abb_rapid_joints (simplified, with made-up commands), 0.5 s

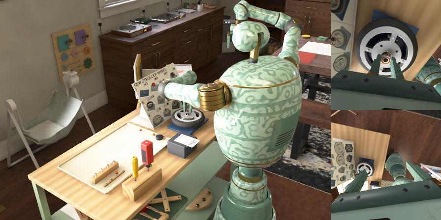R joints 141 55 -108 101 -110 133 -135, 408 -300 449, 0 0 -100, -74 -67 0, 110. L joints 82 7 -94 72 108 -98 31, 498 4 99, 1 1 -100, -91 -42 -2, 26. Torso joints 388. Base. Camera -869 1116 1050, 72 -50 -47, -58 -81 -3
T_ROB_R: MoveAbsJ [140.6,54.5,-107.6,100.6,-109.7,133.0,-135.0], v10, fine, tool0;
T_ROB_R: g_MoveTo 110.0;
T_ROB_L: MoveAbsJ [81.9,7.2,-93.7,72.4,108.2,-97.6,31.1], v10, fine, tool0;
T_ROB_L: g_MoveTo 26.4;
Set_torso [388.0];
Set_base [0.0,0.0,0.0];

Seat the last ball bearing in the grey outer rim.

T_ROB_L: MoveAbsJ [81.2,6.3,-93.7,70.8,108.2,-97.5,30.3], v20, fine, tool0;
T_ROB_L: g_MoveTo 0.9;
